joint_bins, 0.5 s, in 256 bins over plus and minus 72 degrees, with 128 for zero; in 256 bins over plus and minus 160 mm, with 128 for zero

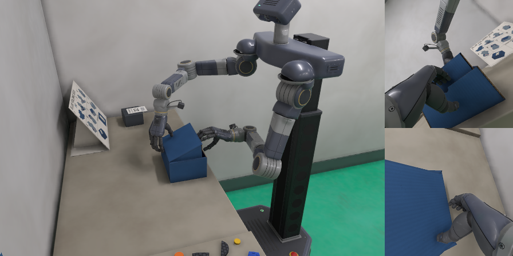R joints 24 82 -90 74 83 -73 5, 527 -74 101, -29 -24 -93, 65 66 -38, 81, tips 16 -1 125, 21 96 126, 4 96 126, -13 96 121, -27 96 107. L joints 16 22 -118 94 -72 -100 95, 363 -54 75, 83 -1 -56, -56 4 -83, 60, tips 15 -9 125, 21 -85 125, 4 -85 126, -12 -85 121, -27 -87 109. Torso joints 588. Base. Camera 747 1167 816, -24 -86 -46, -96 28 -2

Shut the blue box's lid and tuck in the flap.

129 128 128 130 127 129 129 213 127 126 128 128 128 128 128 128 128 128 128 128 128 128 128 128 128 127 127 128 127 129 164 128 128 128 128 128 128 128 128 128 128 128 128 128 128 128 128 128 128 128
